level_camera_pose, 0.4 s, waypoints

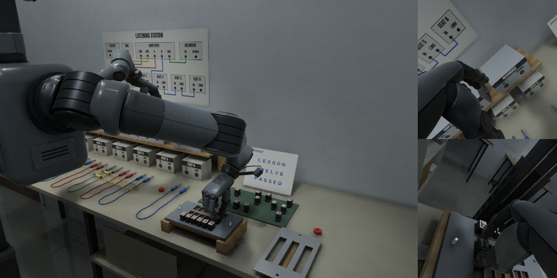R 16 537 837, -7 99 -12, -78 -13 -61, 6, tips 16 30 123, 25 61 125, 6 44 67, -13 41 60. L -248 261 1218, 0 100 0, -61 0 -79, 96, tips 17 13 122, 29 -106 123, 6 -107 125, -18 -107 121. Base. Camera 607, 0 31 95, 100 1 0
R504634459493599488422487439006t500500500i500500500m500500500r500500500 L438565554500600500439500421096t500500500i500500500m500500500r500500500 B500500500

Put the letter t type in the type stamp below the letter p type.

R504634459493599488422487439008t500498500i500501501r500499501
